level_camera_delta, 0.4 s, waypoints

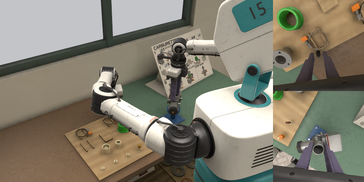R 189 772 1125, 0 100 0, 51 0 86, 34. L -134 876 1129, -5 98 20, -97 0 -23, 28. Base. Camera 914, 0 55 83, 100 -1 0

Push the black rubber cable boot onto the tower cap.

R500499500500500500466 L500512502500500500500 B500500500
